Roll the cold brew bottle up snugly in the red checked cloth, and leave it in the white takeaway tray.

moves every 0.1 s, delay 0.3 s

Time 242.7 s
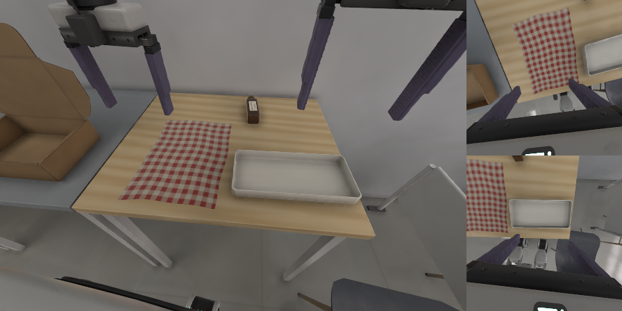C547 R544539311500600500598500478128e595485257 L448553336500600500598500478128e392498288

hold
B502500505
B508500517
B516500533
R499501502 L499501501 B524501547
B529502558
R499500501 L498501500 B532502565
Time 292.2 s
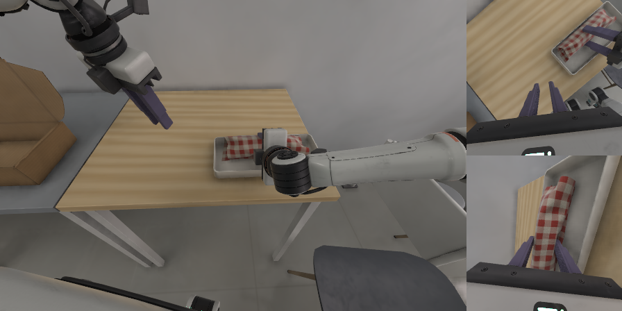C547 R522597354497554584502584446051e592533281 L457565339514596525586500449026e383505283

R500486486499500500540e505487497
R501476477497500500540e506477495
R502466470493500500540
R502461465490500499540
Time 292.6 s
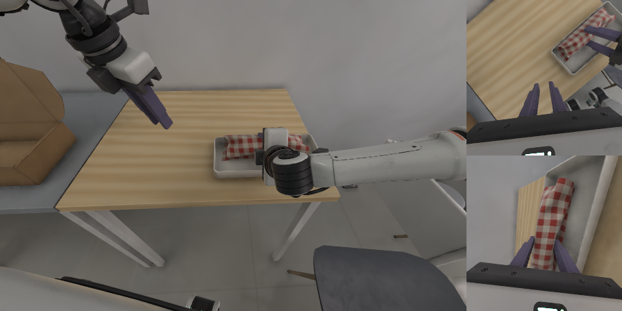C547 R522595351497555584502584445051e593532281 L457565339514596525586500449026e383505283

R502458463487500499532
R501456463485500499500
R501456465485500499500
R501463471487500499500
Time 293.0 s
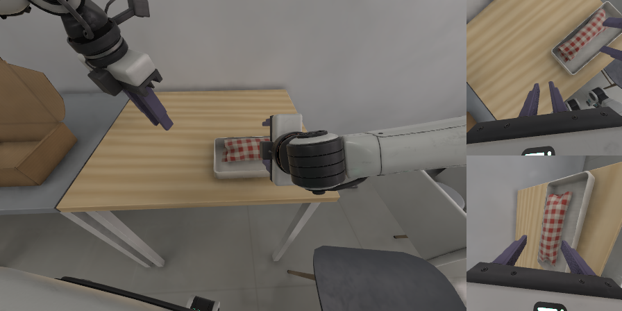C547 R522580338497564577503577436091e596520277 L457566339514596525586500449026e383505283

R501473479490500500500
R500486488494500500500
hold
R500499500
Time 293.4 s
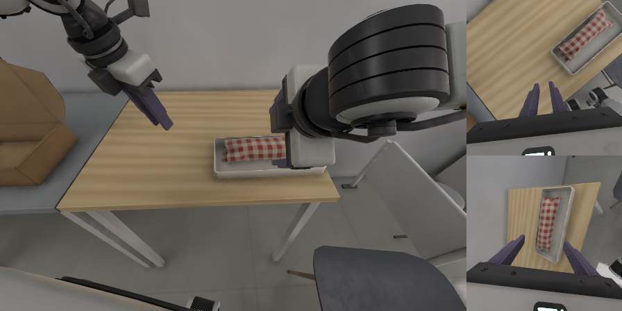C547 R523563324497578563504563422102e599506270 L457566339514596525586500449026e383505283

R500500501
hold
hold
R500500500
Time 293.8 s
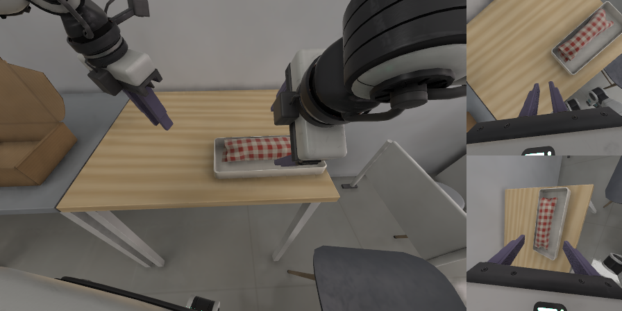C547 R523560322497580560503560420102e599504269 L457566339514596525586500449026e383505283

hold
hold
hold
hold
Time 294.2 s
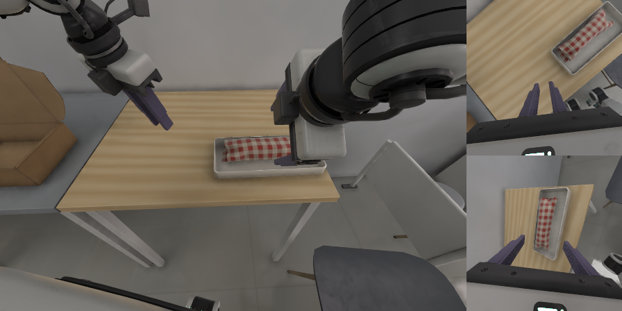C547 R523560322497580560503560420102e599504269 L457566339514596525586500449026e383505283

hold
hold
hold
hold
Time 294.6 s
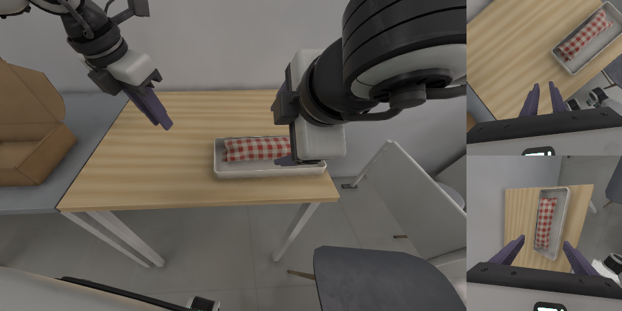C547 R523560322497580560503560420102e599504269 L457566339514596525586500449026e383505283

done
